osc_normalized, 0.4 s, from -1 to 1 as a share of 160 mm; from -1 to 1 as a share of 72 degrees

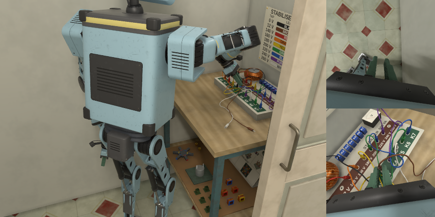R 508 -362 917, 0 -63 -78, -100 -1 1, 11. L 34 288 474, -15 21 -97, 88 47 -4, 20. Base. Camera -1049 -660 1682, 76 38 -52, 44 -90 -2

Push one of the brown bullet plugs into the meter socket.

[0.001, -0.001, -0.032, 0.000, 0.000, 0.000, 1.00, 0.000, 0.000, 0.000, 0.000, 0.000, 0.000, 0.63, 0.000, 0.000, 0.000]
